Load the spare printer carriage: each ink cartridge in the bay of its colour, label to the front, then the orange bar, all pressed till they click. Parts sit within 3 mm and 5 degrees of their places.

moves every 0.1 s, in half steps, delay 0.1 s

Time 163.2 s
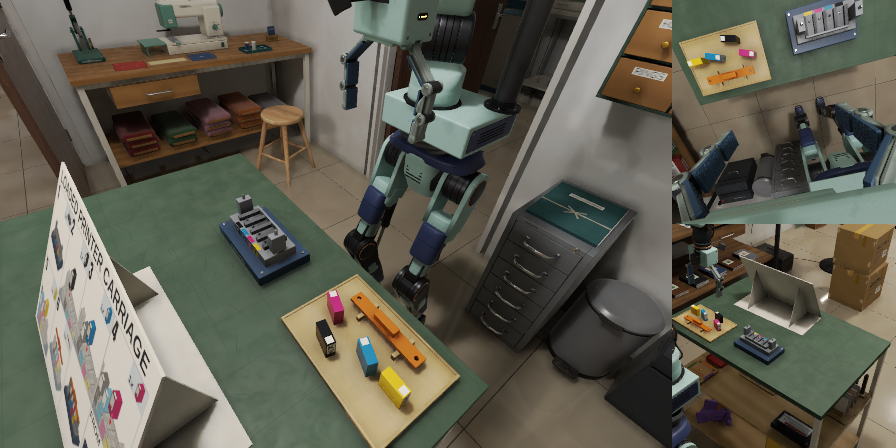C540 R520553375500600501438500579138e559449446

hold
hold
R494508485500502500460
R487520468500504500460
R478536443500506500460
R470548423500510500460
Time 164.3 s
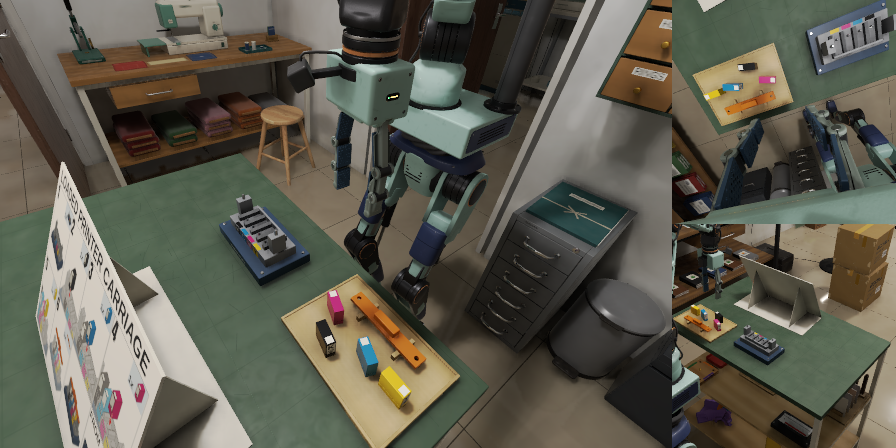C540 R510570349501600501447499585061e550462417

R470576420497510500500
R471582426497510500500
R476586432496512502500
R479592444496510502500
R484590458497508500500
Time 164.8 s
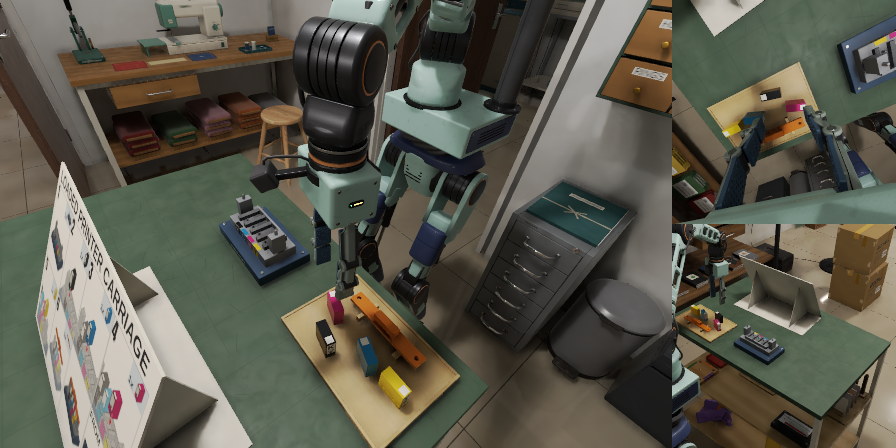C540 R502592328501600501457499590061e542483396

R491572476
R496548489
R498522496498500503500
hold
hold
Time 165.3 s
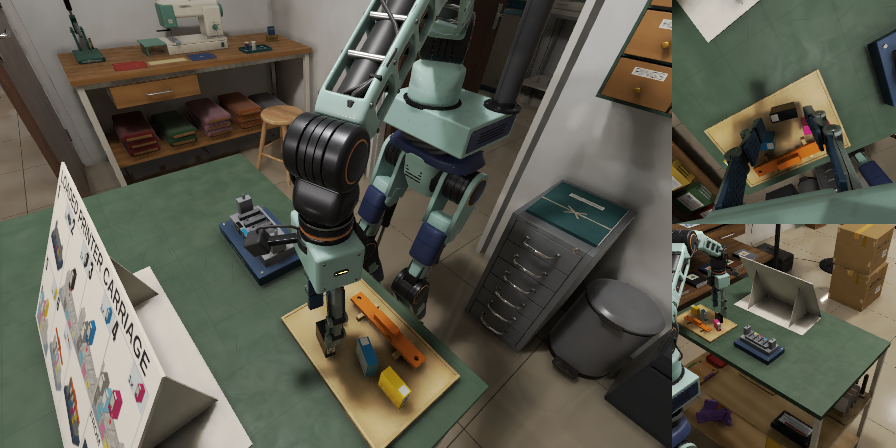C540 R500609322500600500460500592061e538496389

hold
hold
R503520500500502500500
R504538501
R504544501
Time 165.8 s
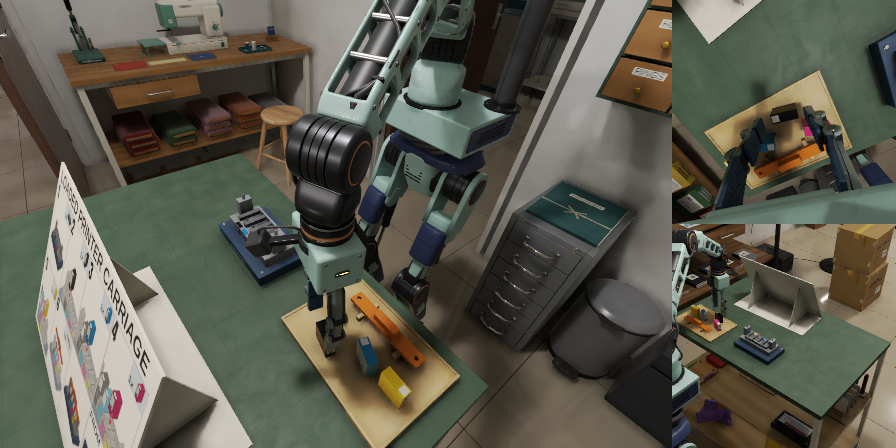C540 R500610322500600500461500592061e539496389

R502538501
R500526500
R500516500
R500506500
hold
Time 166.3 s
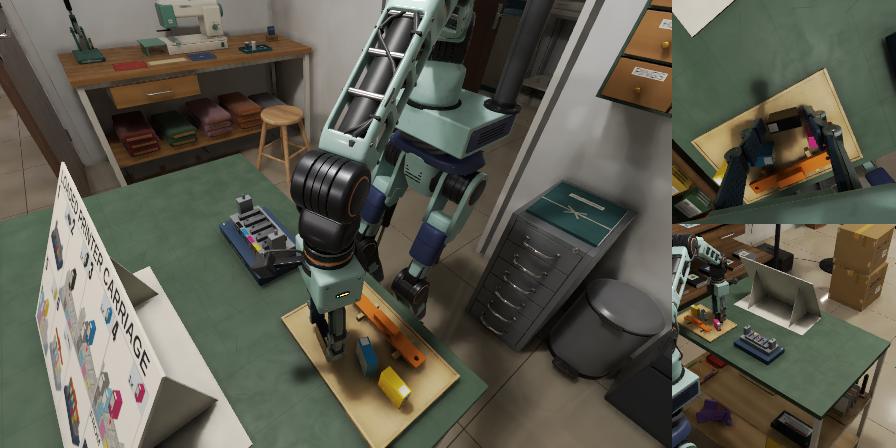C540 R501619322500600500461500592061e538501387

R500500500500500500460
R500500500500500500460
R500500500500500500460
R500500500500500500460
R500500500500500500490
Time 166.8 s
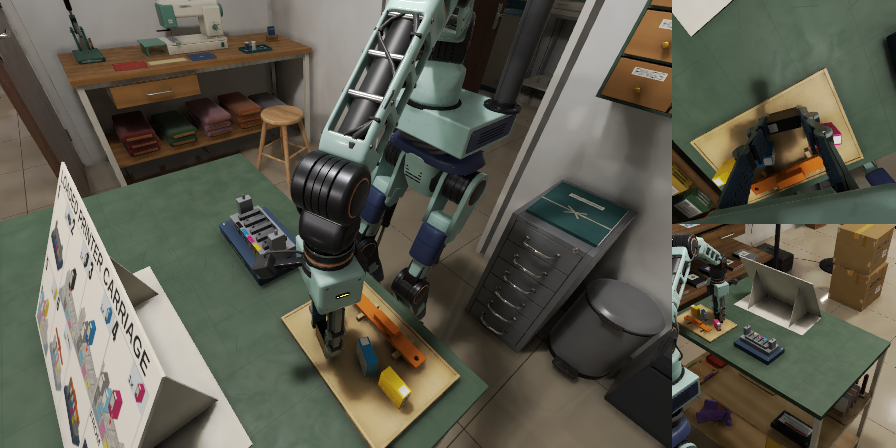C540 R501619322500600500461500592045e538501387

R500500500500500500490
R500500500500500500490
hold
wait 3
R500482500
R499458502500502500500
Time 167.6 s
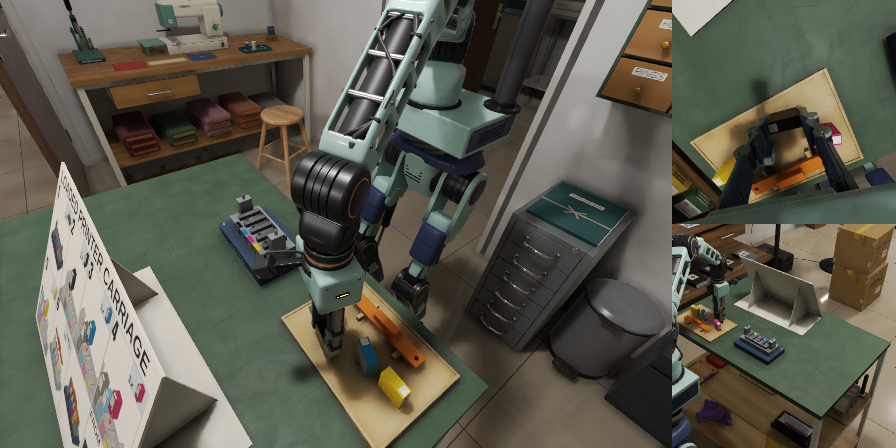C540 R501619322500600500461500592044e538501387

R496424505500510500500
R493402512500522500500
R480400537501536498500
R464418565501546498500
R447444588500552497500
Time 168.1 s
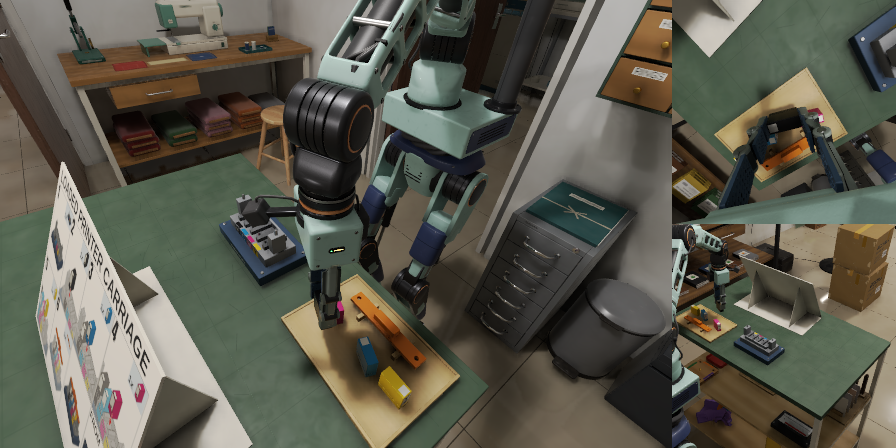C540 R499599326499600500476500597044e540488393

R439468599501552498500
R436488602501550498500e492466534
R438498603501550498500
R438500603501552498500
R435500604502552501500
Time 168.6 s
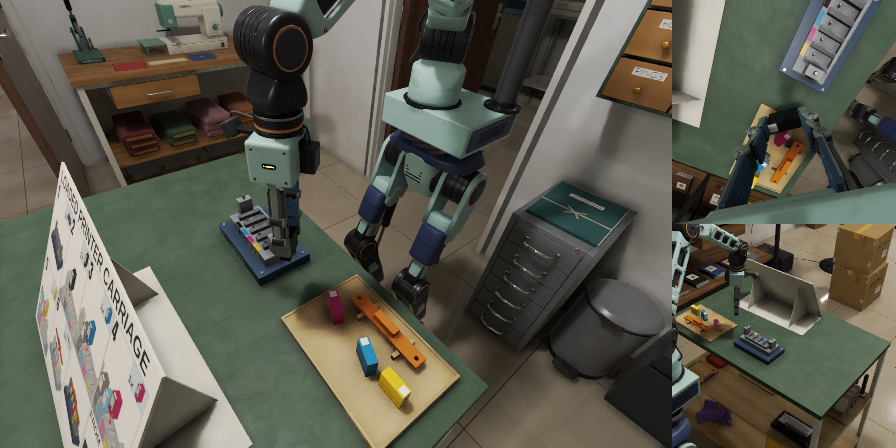C540 R483591352501600499524501597044e538475405

R437500605502550501500
R437500605502550501500
R439500602501550498500
R442500594501546498500
R457500570500536500500
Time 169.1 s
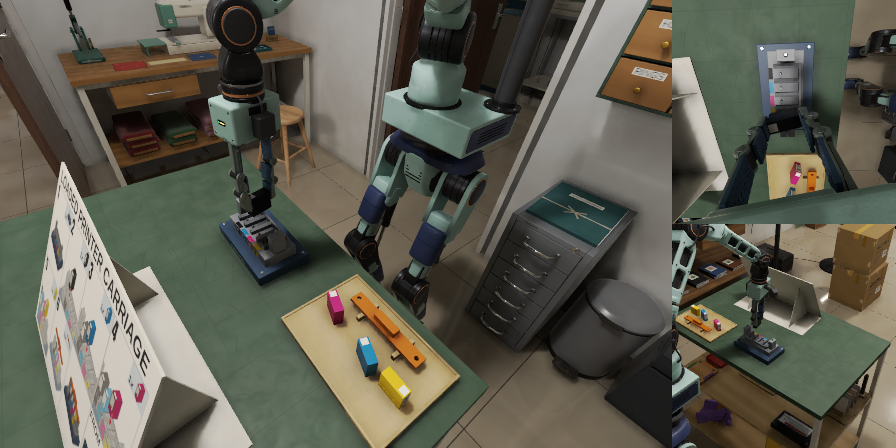C540 R465591380500600500567500574044e531472412

R474502545502522501500
R487500520502510501500
hold
hold
hold
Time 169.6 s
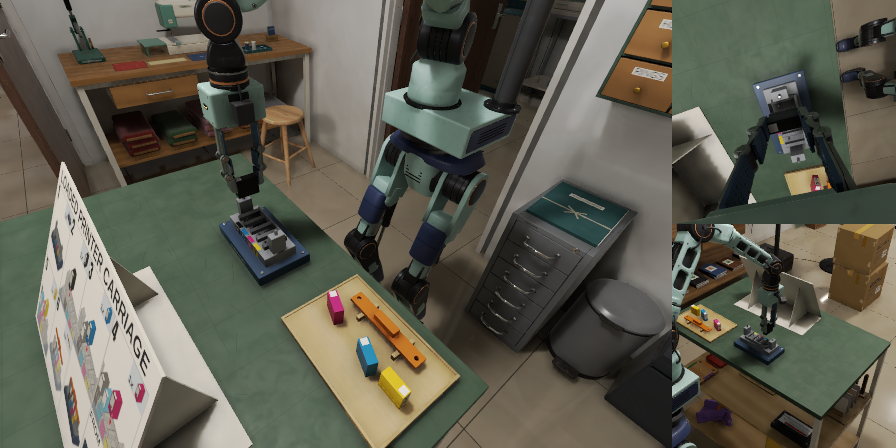C540 R458591391500600500580500560044e528472415

hold
hold
R500526497
R500550493
R499558494
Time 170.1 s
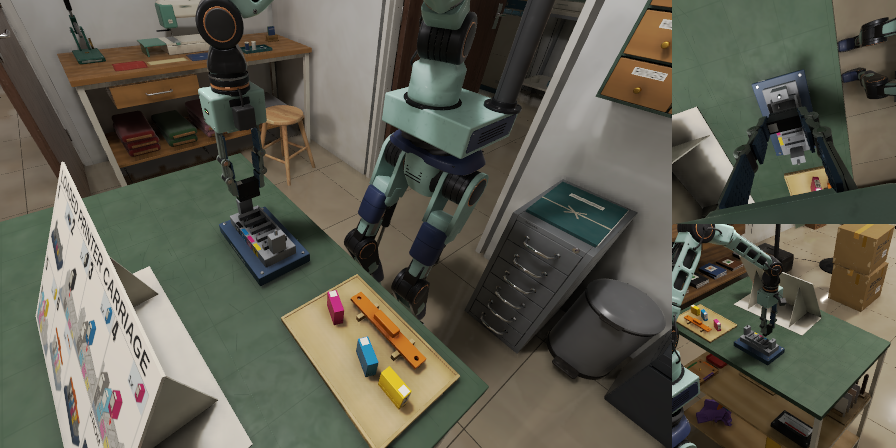C540 R458594391500600500580500560044e527473414

R501550498
R502538501
R500524500
R500516500
R500514500
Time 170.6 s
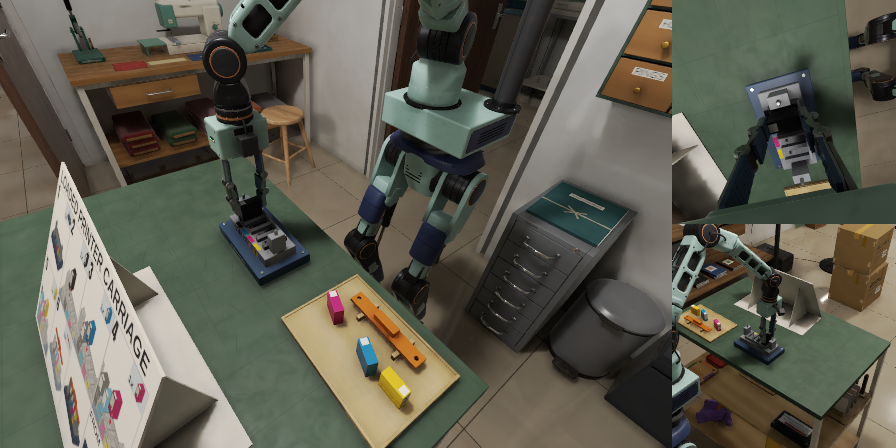C540 R458605390500600500580500560044e523478411

R503524500
R503534500
R500530497
R500526497
hold
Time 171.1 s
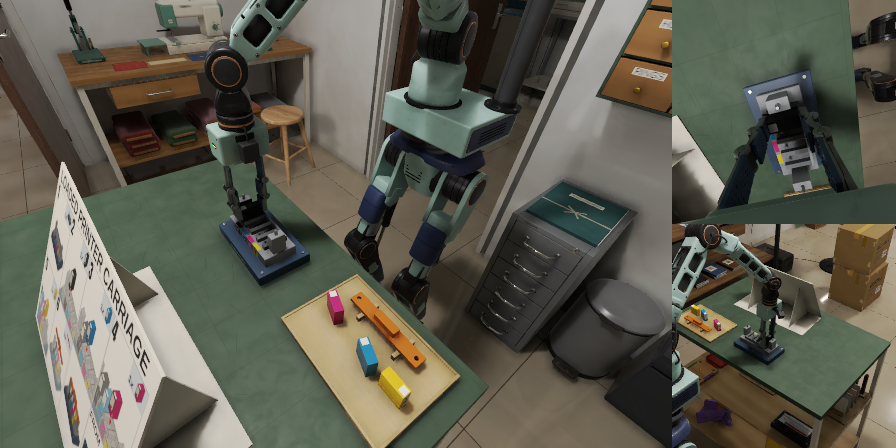C540 R458608391500600500580500560044e522480410

hold
R501508498
R501498498
R501496498
hold
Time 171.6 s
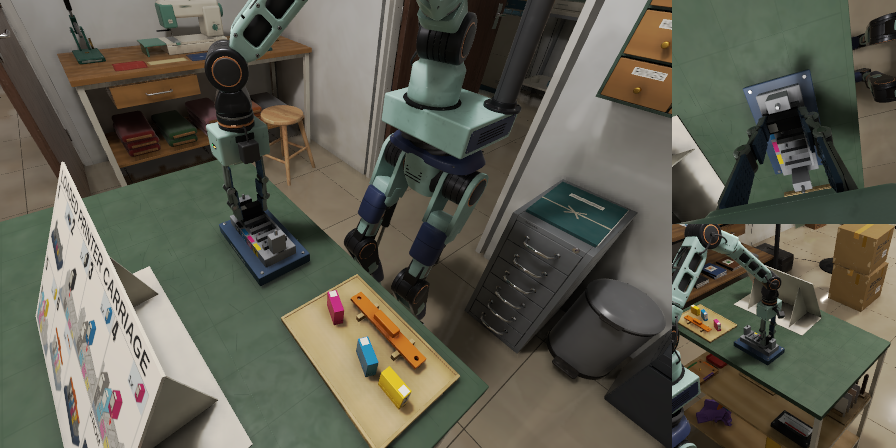C540 R458608391500600500580500560044e522480410

hold
R501496498500500500517
hold
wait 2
R499502502
hold
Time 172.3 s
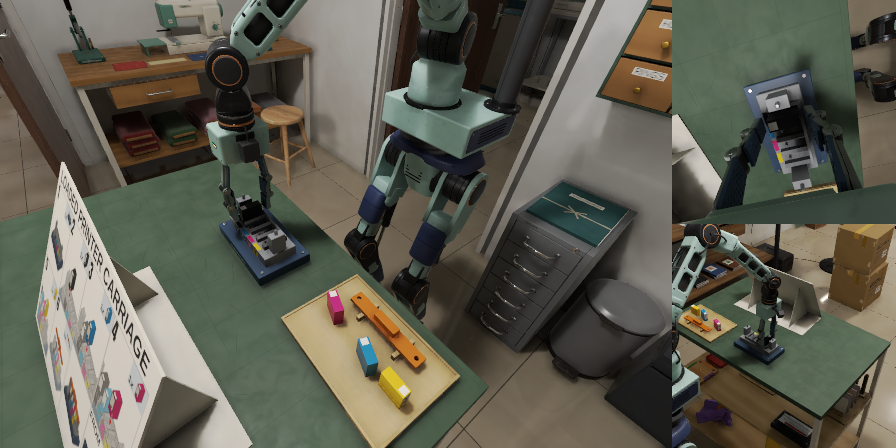C540 R458608390500600500580500560061e522480410

hold
hold
R500482500
R504462495500498500500
R520444477500486500500
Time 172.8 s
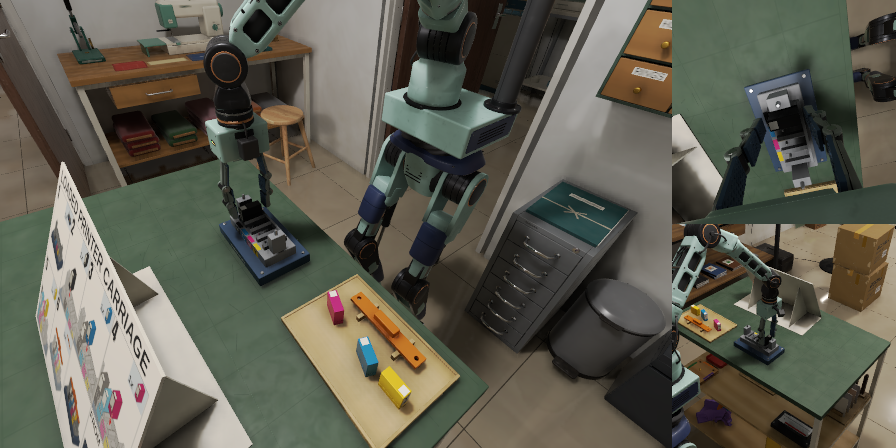C540 R458605390500600500580500560061e523479410

R536440455500476500500
R555458429500468500500
R567484410500462500496
R572500404500460500500
R573500405500460500500
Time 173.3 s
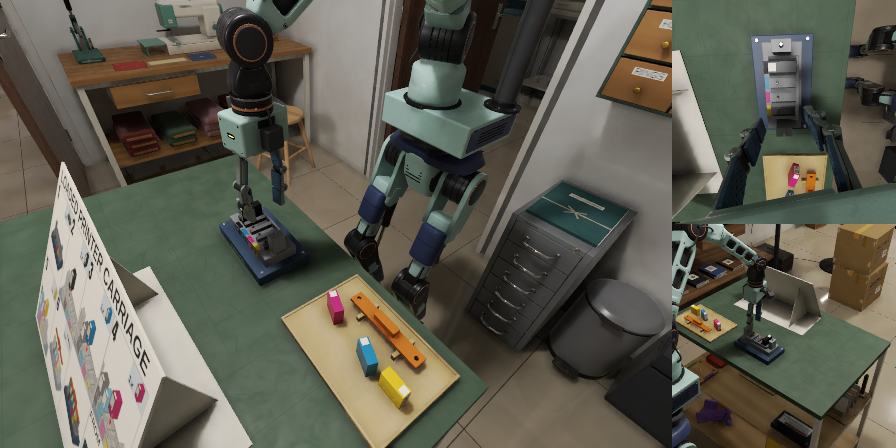C540 R472595373500600500561500580058e533473410

R576500405500460500500
R575500403500462500500
R575502403500460500500e532520467
R575500403500460500500e531524466
R575500403498460499500e527526468
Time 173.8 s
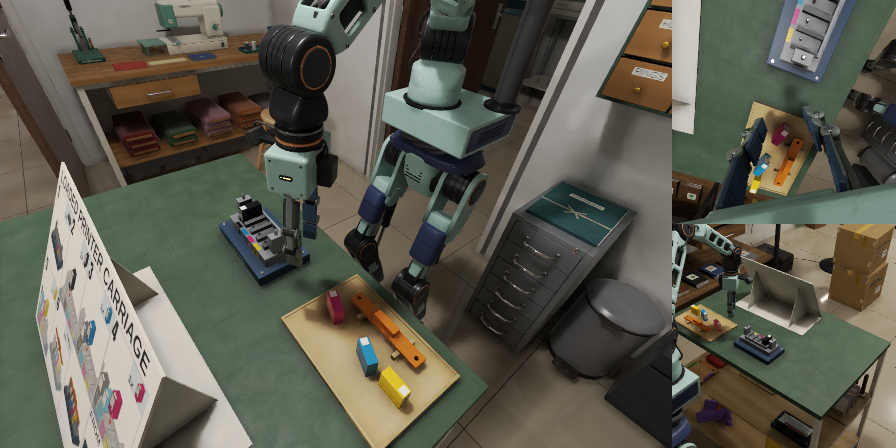C540 R492595347500600500527500596057e542476403

R572502404498462499500
R572510404500462500500
R572522407500460500500
R563544420498462499500
R549562434497464500500
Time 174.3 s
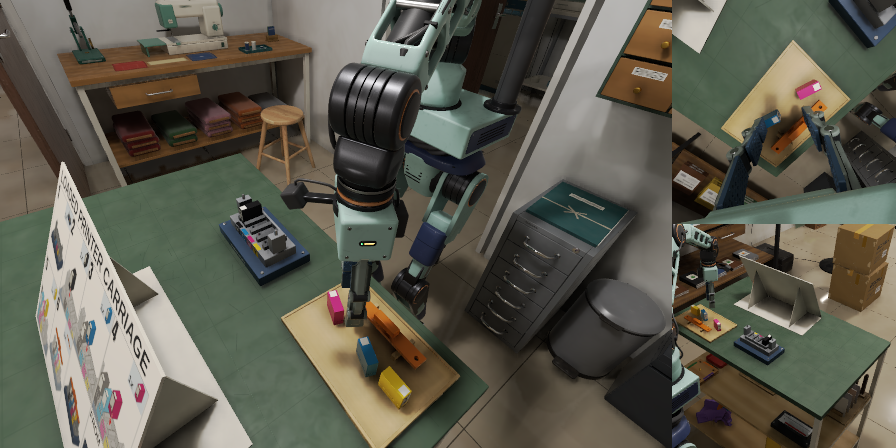C540 R512599322500600501490499599057e548486392

R528560459497472500500
R513546482497482500500
R502522497
R499506502498498499500
hold
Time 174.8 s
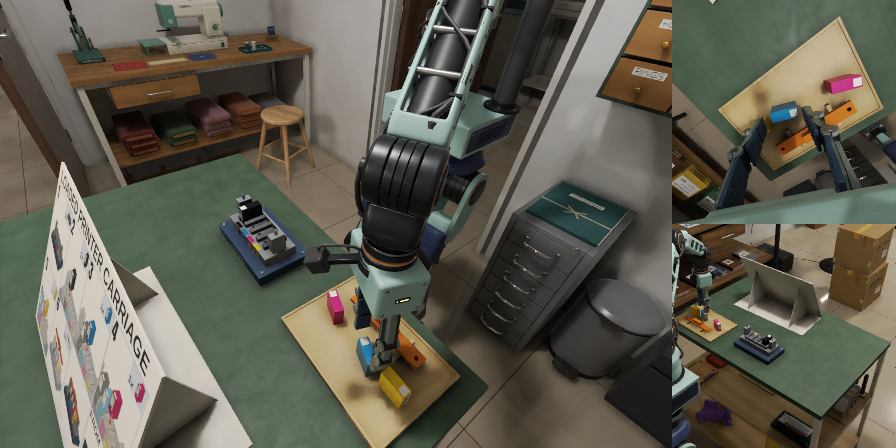C540 R518610315500600500472500596057e549497386

hold
R491510498
R485520496
R487524498500498500500
R496520499
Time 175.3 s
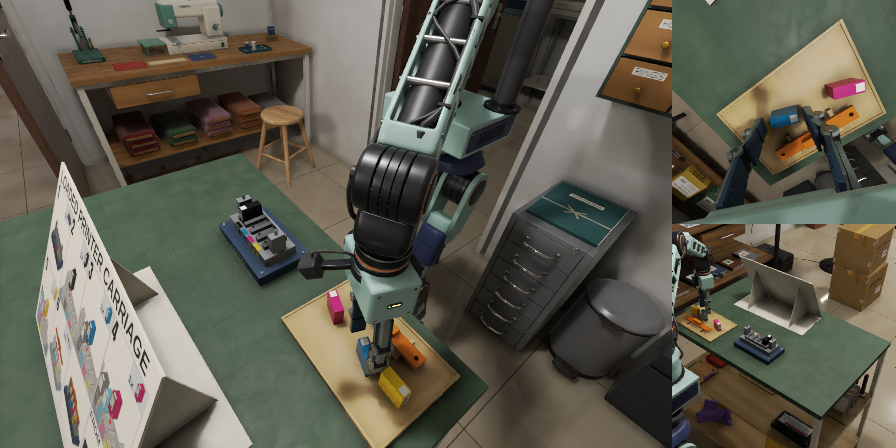C540 R516613314500600500472500596057e547499385

R500522500
R501528498
R501522498
R500512500
hold
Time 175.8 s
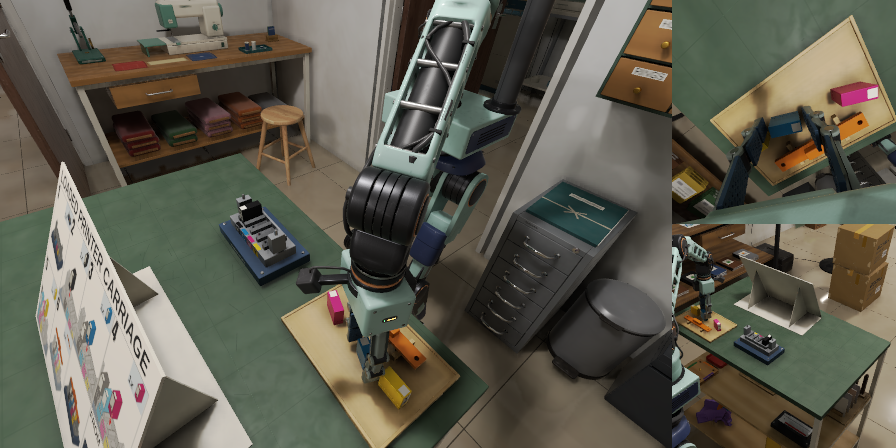C540 R516619314500600500471500596057e546502384

R500502500
R500502500500500500460
R500502500500500500460
R500500500500500500460
R500500500500500500460
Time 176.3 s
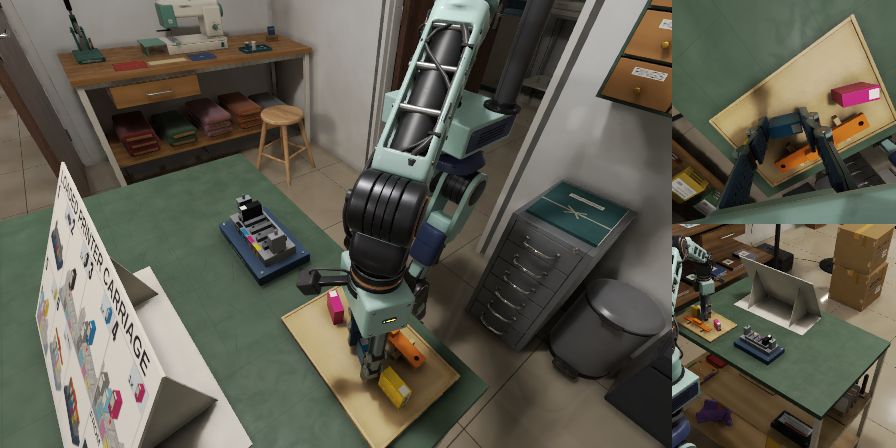C540 R516620314500600500471500596045e546503383

R500500500500500500490
R500500500500500500490
R500500500500500500490
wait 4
R500480500
R499456502500498500500
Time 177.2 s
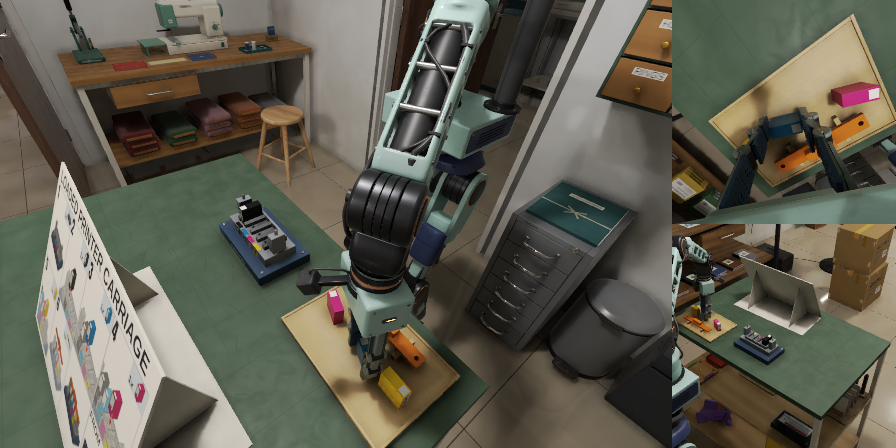C540 R516620314500600500471500596044e546503383

R498420506502484501500
R491398516502466501500
R472400541500448500500
R449422572500434500500
R433450590503426500500
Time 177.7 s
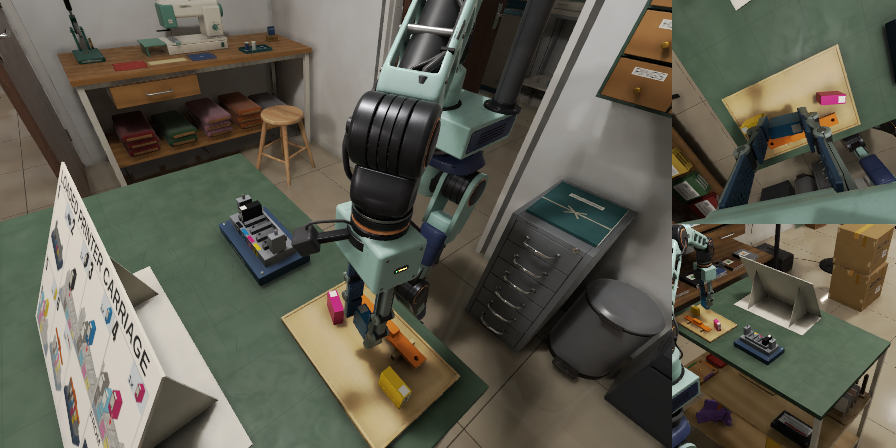C540 R513599318499600499449500586044e546489391

R427474598504426501500
R425492601503426500500
R423498603502426501500
R422500604502426501500
R426500602503428500500
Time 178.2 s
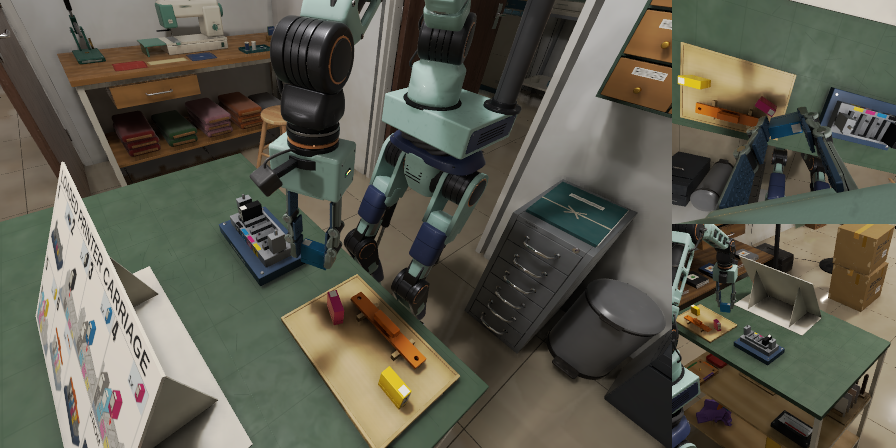C540 R493592345500600499405500532044e533474409

R425500604503426500500
R426500602502426501500
R425500601502426501500
R429500595502432501500
R447500570502450501500
